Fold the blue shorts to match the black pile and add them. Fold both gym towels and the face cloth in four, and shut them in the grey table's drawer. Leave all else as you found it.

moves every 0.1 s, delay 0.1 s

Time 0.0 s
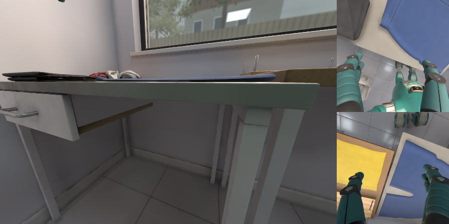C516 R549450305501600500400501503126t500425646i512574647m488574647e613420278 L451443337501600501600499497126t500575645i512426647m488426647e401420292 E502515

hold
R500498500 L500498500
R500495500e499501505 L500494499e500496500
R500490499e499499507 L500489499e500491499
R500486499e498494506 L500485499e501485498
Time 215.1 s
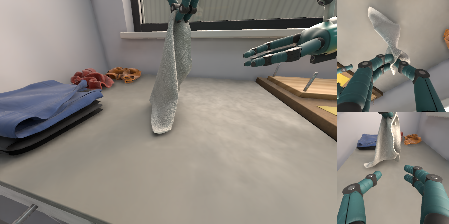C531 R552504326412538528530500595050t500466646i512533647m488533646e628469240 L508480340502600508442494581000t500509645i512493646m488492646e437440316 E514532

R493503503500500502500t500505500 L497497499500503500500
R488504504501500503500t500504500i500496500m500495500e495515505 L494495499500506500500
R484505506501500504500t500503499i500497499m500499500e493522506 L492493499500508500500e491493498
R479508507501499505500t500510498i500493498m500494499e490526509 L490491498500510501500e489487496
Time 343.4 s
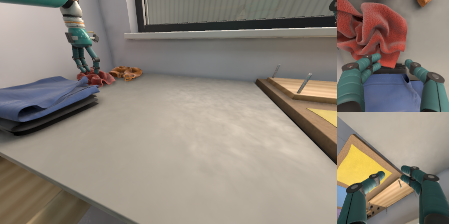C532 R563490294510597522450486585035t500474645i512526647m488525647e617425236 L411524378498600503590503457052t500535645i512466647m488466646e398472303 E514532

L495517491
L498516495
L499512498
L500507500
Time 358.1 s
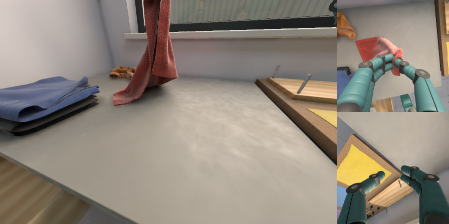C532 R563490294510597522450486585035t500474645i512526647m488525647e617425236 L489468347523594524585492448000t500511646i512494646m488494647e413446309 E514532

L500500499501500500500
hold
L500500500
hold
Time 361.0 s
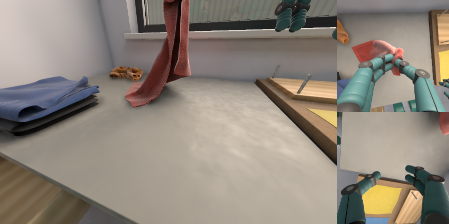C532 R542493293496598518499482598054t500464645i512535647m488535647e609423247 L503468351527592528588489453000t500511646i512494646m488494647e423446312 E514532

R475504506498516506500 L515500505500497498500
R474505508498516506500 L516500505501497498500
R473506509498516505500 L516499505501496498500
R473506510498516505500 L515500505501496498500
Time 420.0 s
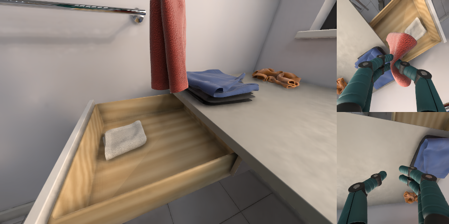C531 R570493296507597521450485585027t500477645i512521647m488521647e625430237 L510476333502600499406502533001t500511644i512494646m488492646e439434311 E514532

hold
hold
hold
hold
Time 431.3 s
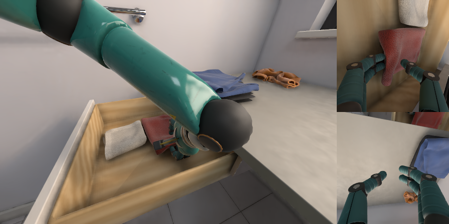C531 R570493296507597521450485585027t500477645i512521647m488521647e625430237 L508570317477575562474434571034t500526645i512475646m488474647e461490310 E514532

hold
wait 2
L502498495
L504495489499500499500
L506489483497500498500
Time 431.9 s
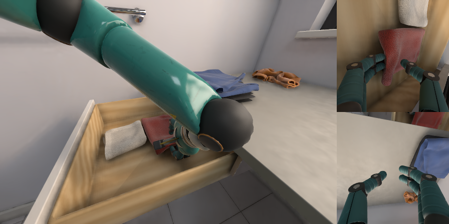C531 R570493296507597521450485585027t500477645i512521647m488521647e625430237 L508569317477575561474434571034t500526645i512475646m488474647e461490310 E514532

L506483481495499498500
L501472488494499498500
L495463496493500497500
L490459500493500497500e477470512
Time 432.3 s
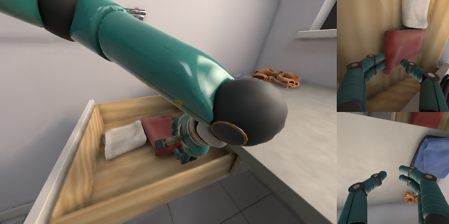C531 R570493296507597521450485585027t500477645i512521647m488521647e625430237 L510561310479580556471440574034t500526645i512475646m488474647e461487311 E514532

L487460501493500498500e476470510
L485460502493500498500e473471508
L484461502494500497500e470473506
L482462504495500497500e467473504
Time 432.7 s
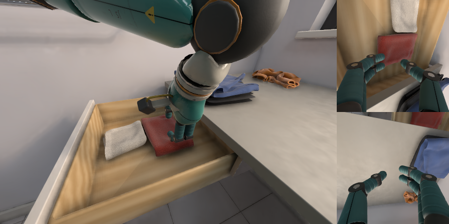C531 R570493296507597521450485585027t500477645i512521647m488521647e625430237 L505544310482586548469449580034t500526645i512475646m488474647e450475315 E514532

L480463507495500496500
L478465509496499496500
L476466511497499495500
L475467512497500495500
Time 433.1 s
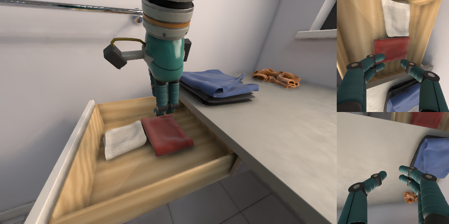C531 R570493296507598521450485585027t500477645i512521647m488521647e625430237 L496528312488590542466457584034t500526645i512475646m488475647e434464315 E514532

L474469513497500495500
L474471514497499495500
L472471515497499495500
L471473516496499495500e455479476
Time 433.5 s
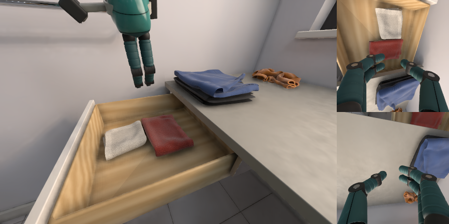C531 R570493296507597521450485585027t500477645i512521647m488521647e625430237 L486515318495593538463464585034t500526645i512475646m488475647e415455310 E514532

L470476516496498495500
L473480515497498496500
L477485514498498497500
L482489511498498498500
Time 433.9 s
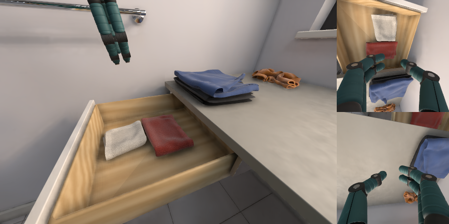C531 R570493296507597521450485585027t500477645i512521647m488521647e625430237 L473504324501595533458471586034t500526645i512475646m488475646e398448299 E514532

L487492508
L494496504500499499500
L498499502
hold
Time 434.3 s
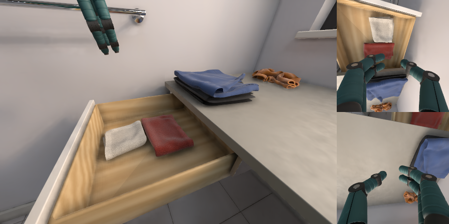C531 R570493296507597521450485585027t500477645i512521647m488521647e625430237 L468500328503595531456473586034t500526645i512475646m488475646e392446295 E514532

L500500500
B500500499
B501500494
B502500486
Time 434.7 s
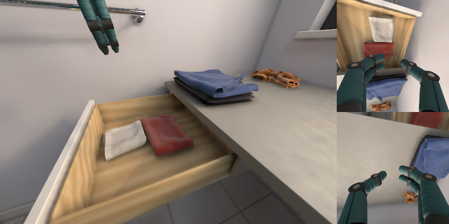C531 R570493295507597521450485585027t500477645i512521647m488521647e625430237 L468500328503595531456473586034t500526645i512475646m488475646e392446295 E514532

B504499475
B505499464
B507499454
B508499446
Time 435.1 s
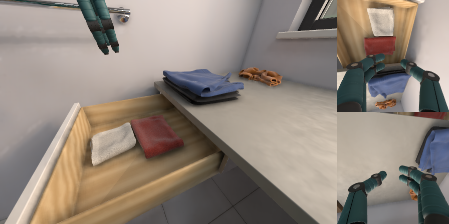C532 R569492295507597521451485586027t500477645i512521647m488521647e623429239 L467499329504595531457473586034t500526645i512475646m488475646e389445294 E514532

B509499439
B509498432
B510498427
B511498423
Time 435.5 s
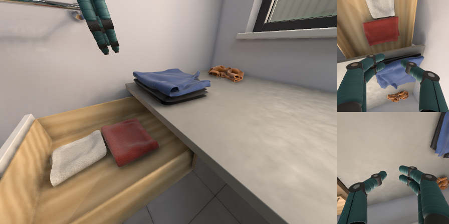C531 R569491294508597521453485587027t500477645i512521647m488521647e621427237 L468498330504595531459473587034t500526645i512475646m488475646e388444296 E514532

B512498421
B511498420
B511498420
B511498422
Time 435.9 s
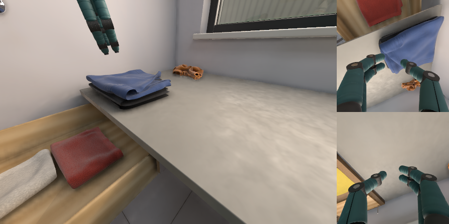C531 R574493295508597521453485587027t500477645i512521647m488521647e626430238 L472500331504595531459474587034t500526645i512475646m488475646e393446297 E514532

B511498426
B510499431
B509499438
B508499445
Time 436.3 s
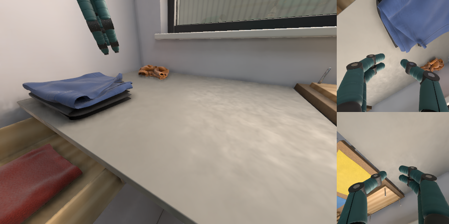C531 R571490294507597521452485587027t500477645i512521647m488521647e624427236 L470498329504595531458473587034t500526645i512475646m488475647e391444295 E514532

B507499453
B505499462
B504499472
B502499482
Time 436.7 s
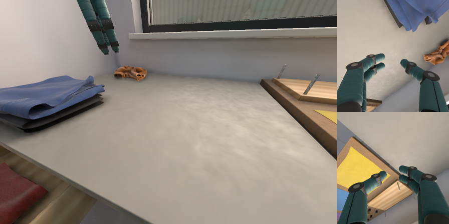C531 R570491294507598521452485587027t500477645i512521647m488521647e623428235 L468498329504595531458473587034t500526645i512475646m488475646e390444296 E514532

hold
hold
hold
hold
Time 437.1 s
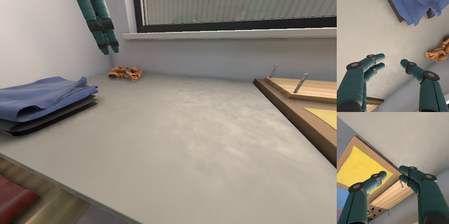C532 R564490293507597521451485586027t500477645i512521647m488521647e618427235 L461498326503595531456473586034t500526645i512475646m488475646e386444293 E514532

hold
hold
hold
L497500506500498500500t500508500i500492500m500492500
L494500513500495499500
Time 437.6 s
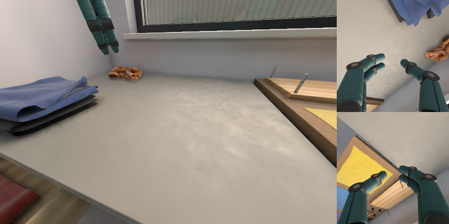C532 R564490293507597521451485586027t500477645i512521647m488521647e618427235 L461498326503595531456473586034t500526645i512475646m488474647e386444293 E514532

L490501521500493499500m500493500
L487502527500491499500i500497500m500497500
L484502534499489499500
L482502539500487498500
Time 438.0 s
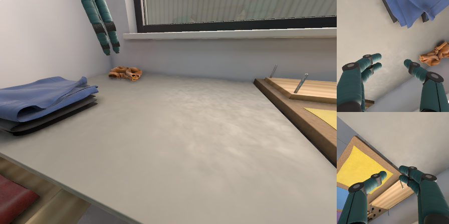C532 R564490293507597521451485586027t500477645i512521647m488521647e618427235 L457498336501595531446475580049t500533645i512467647m488467647e385445293 E514532

L481503540500486498500
L481503541500485498500
L481503541501486498500
L481503541501486498500
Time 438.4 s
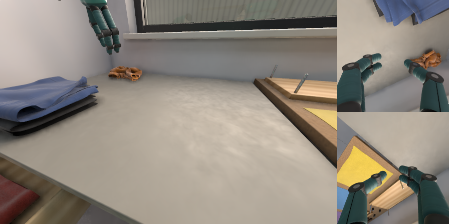C532 R564490293507597521451485586027t500477645i512521647m488521647e619427235 L449500354498595530429477567050t500534645i512467647m488467647e386447295 E514532

L480504541501486498500e511502509
L481505540501486498500
L481504540501486498500
L480505540501486497500
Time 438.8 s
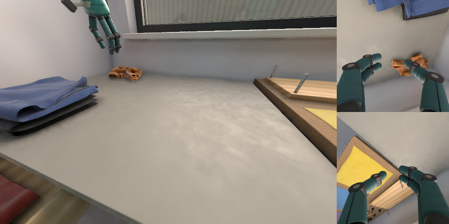C532 R564490293507597521451485586027t500477645i512521647m488521647e618427235 L440501372494595530416479551050t500534645i512467647m488467647e391449299 E514532

L480506540501486497500
L480506539501486498500
L483505535501487498500
L485504530501489498500
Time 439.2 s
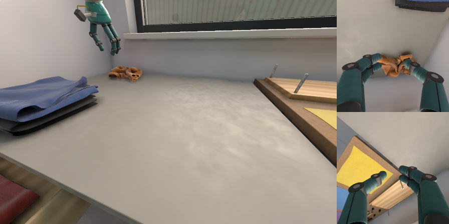C532 R564490293507597521451485586027t500477645i512521647m488521647e619427235 L431504389492596528407483532050t500534645i512467647m488467647e400452305 E514532

L489504523501492498500
L492503516501495499500
L496501509501497500500
hold
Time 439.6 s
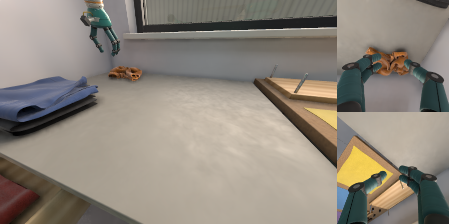C532 R564490293507597521451485586027t500477645i512521647m488521647e618427235 L427505397492596528404485522050t500534645i512467647m488467647e409455309 E514532

hold
hold
L501502502501499499500t500496500i500505500m500505500
L504503504503499497500
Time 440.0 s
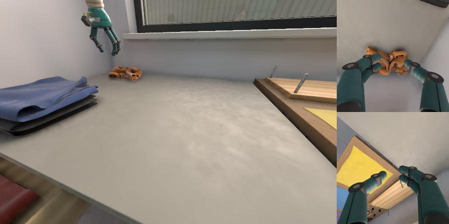C532 R564490293507597521451485586027t500477645i512521647m488521647e618427235 L427505398491595529403485521050t500534645i512467647m488467647e410455309 E514532

L507505506506498496500t500496500i500505500m500505500
L509507507507497495500t500497500
L511509509509496493500t500487497i500509498m500509498
L513510511510496492500t500496499i500503499m500503499
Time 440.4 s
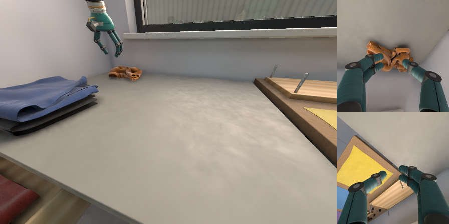C532 R564490293507597521451485586027t500477645i512521647m488521647e619427235 L430508401496593536402490517040t500529645i512472647m488472647e408456309 E514532

L513511511511496492500t500489497i500509498m500509498
L513511512511496492500t500506502i500497501m500497501
L513511512511495492500i500496501m500496501
L514511512511495492500t500507502
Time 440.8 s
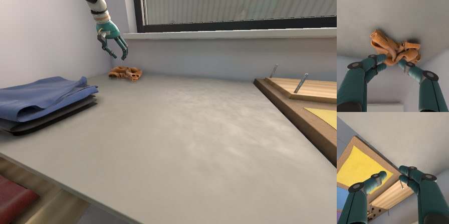C532 R564490293507597521451485586027t500477645i512521647m488521647e619427235 L436512406504586551400500509029t500523644i512477646m488477646e405460307 E514532

L514510511511496492500
L514510511511496492500
L513510510510496492500
L511508509508497494500
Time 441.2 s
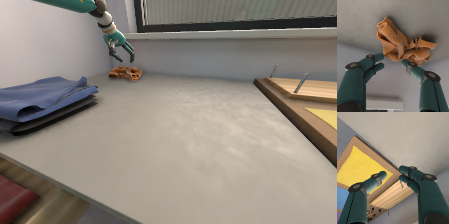C532 R564490293507597521451485586027t500477645i512521647m488521647e619427235 L443516411510576564401511503038t500528645i512473646m488473646e403465307 E514532

L507506506506498496500
L505504504505499497500
L503503502
hold
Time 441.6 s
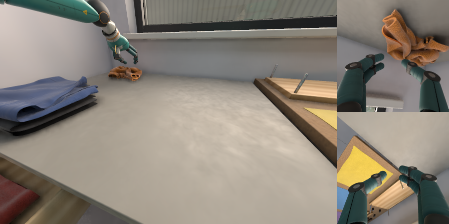C532 R564490293507597521451485586027t500477645i512521647m488521647e618427235 L446519414513570570401517502038t500528645i512473646m488473646e403469307 E514532

hold
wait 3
L499500501
hold
hold
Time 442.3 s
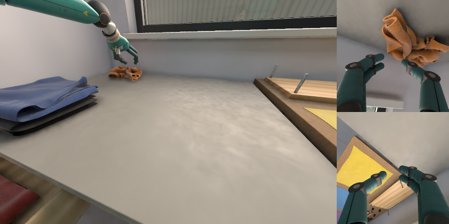C532 R564490293507597521451485586027t500477645i512521647m488521647e618427235 L445519414513570570401517502038t500528645i512473646m488473646e403469307 E514532

hold
L500503501
L500506504
L500509507500499501500
L500511509500499502500
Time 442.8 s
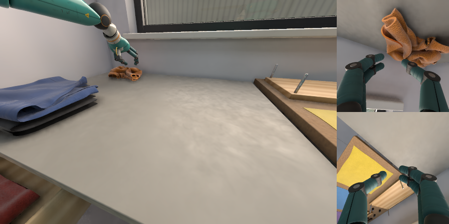C532 R564490293507597521451485586027t500477645i512521647m488521647e619427235 L445520415513570570401516502038t500528645i512473646m488473646e404470307 E514532

L501514510500500502500
L500515512500500502500
L500515511500500502500
L501512510500500502500
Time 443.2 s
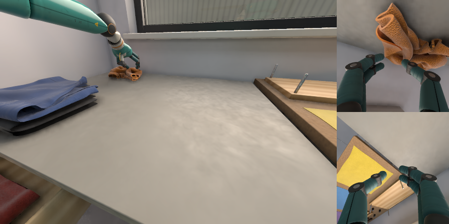C532 R564490293507597521451485586027t500477645i512521647m488521647e618427235 L446527420510570570401513501038t500528645i512473646m488473646e411473309 E514532

L500509507
L500506505
L500504503
L500502501500500501500
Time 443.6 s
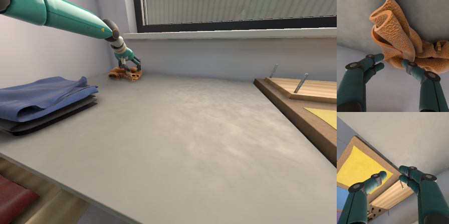C532 R564490293507597521451485586027t500477645i512521647m488521647e618427235 L446530423509570570401512501038t500528645i512473646m488473646e418476311 E514532

hold
hold
hold
L500502500
L500503501
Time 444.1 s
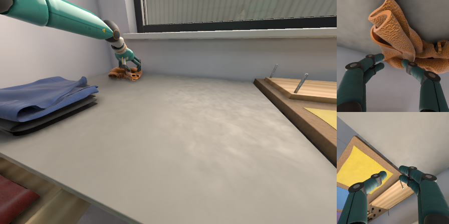C532 R564490293507597521451485586027t500477645i512521647m488521647e618427235 L446530423509570570401511501038t500528645i512473646m488473646e419476311 E514532

L500505502
L500504502
L500504501
L499504501
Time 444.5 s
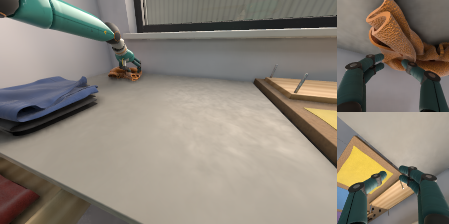C532 R564490293507597521451485586027t500477645i512521647m488521647e618427235 L446532423509571570401511501038t500528645i512473646m488473646e421477311 E514532

L500505501
L500504501
L500504501
L500504501
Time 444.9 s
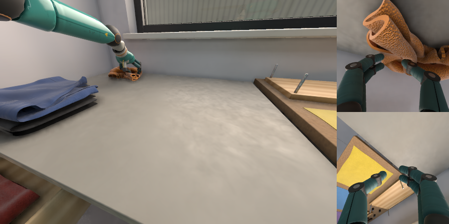C532 R564490293507597521451485586027t500477645i512521647m488521647e618427235 L445534424509570570401511501038t500528645i512473646m488473646e422478311 E514532

L500504501
L500504501
L500504501
L500504501
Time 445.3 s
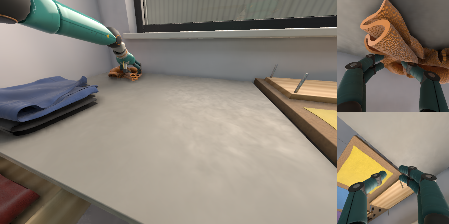C532 R564490293507597521451485586027t500477645i512521647m488521647e619427235 L445536424509571570401511501038t500528645i512473646m488473646e424479311 E514532

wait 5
Lt500501500
hold
hold
L501500500t500498500i500503500m500503500
L502500500t500496500i500504500m500504500
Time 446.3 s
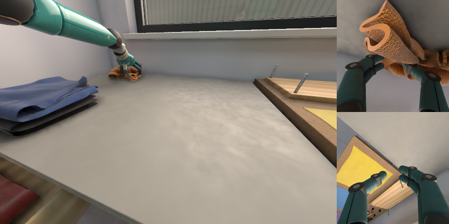C532 R564490293507597521451485586027t500477645i512521647m488521647e618427235 L446536424509570570401511501038t500528645i512473646m488473646e426480311 E514532

L503500500m500504500
L503500500t500496500i500504500m500504500
L503500500t500496500i500504500m500504500
L503500500t500496500i500504500m500504500
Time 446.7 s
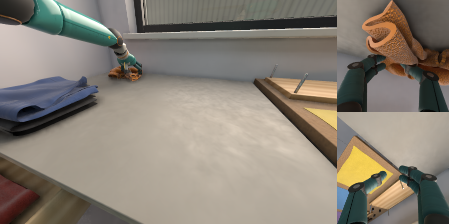C532 R564490293507597521451485586027t500477645i512521647m488521647e618427235 L447536424509570570401511501030t500524645i512477646m488478646e426480311 E514532

L503500500t500496500i500504500m500504500
L503500500t500496500i500504500m500504500
L502501500t500496500i500504500m500504500
L502501501t500496500i500504500m500504500
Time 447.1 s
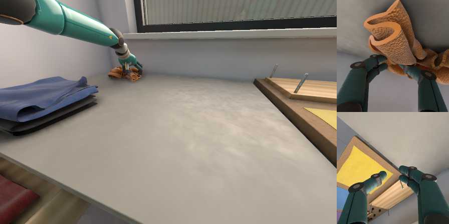C532 R564490293507597521451485586027t500477645i512521647m488521647e619427235 L448536424509570570401511501021t500520645i512482646m488482646e426480312 E514532

L502500501t500496500i500504500m500504500
L503500500t500496500i500504500m500504500
L503500500t500495500i500504500m500504500
L502500500t500495500i500504500m500504500
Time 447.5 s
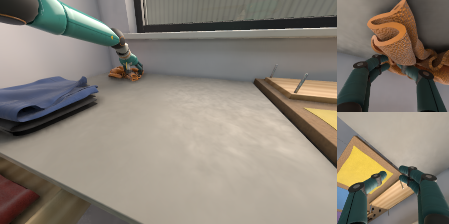C532 R564490293507597521451485586027t500477645i512521647m488521647e618427235 L449536424509570570401511501013t500516645i512486646m488486646e428480312 E514532

L502500500t500495500i500504500m500504500
Lt500495500i500504500m500504500
Lt500495500i500505500m500504500
Lt500495500i500505500m500505500
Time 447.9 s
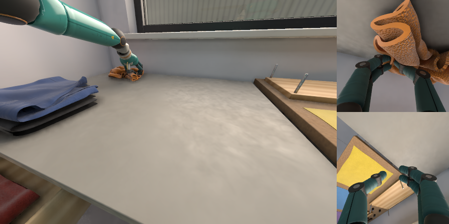C532 R564490293507597521451485586027t500477645i512521647m488521647e618427235 L450536424509570570401511501004t500510646i512489647m488491646e428480312 E514532

Lt500495500i500505500
Lt500494499i500506499m500505500
Lt500493499i500507499m500505500
Lt500497499i500503499m500505500
